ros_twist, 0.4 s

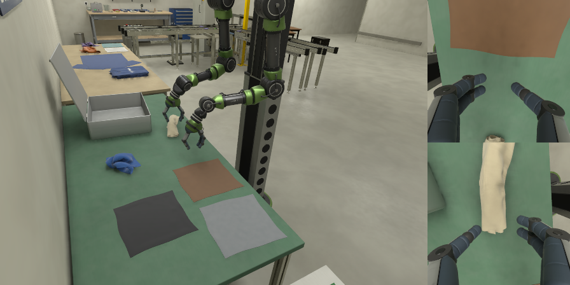R 399 -170 95, -3 1 -100, -98 21 3, 61, tips 0 -39 145, 12 39 147, -12 39 147. L 412 152 85, 0 0 -100, 100 0 0, 42, tips 0 30 145, 12 -29 146, -12 -30 146. Base. Camera 907 1238 817, -42 -75 -51, -88 47 4

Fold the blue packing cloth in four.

right_twist: {linear: {x: 0.089, y: 0.125, z: 0.011}, angular: {x: -0.03, y: -0.04, z: 0.20}}
right_gripper: {position: 0.047}
right_thumb: {thumb_x: 0.000, thumb_y: 0.016, thumb_z: 0.000}
right_index: {index_x: 0.000, index_y: -0.016, index_z: 0.000}
right_middle: {middle_x: 0.000, middle_y: -0.016, middle_z: 0.000}
left_twist: {linear: {x: 0.045, y: -0.062, z: 0.007}, angular: {x: 0.00, y: 0.00, z: 0.00}}
left_gripper: {position: 0.036}
left_thumb: {thumb_x: 0.000, thumb_y: -0.006, thumb_z: 0.001}
left_index: {index_x: 0.000, index_y: 0.005, index_z: 0.001}
left_middle: {middle_x: 0.000, middle_y: 0.004, middle_z: 0.002}
cmd_vel: {linear: {x: 0.000, y: 0.000}, angular: {z: 0.000}}
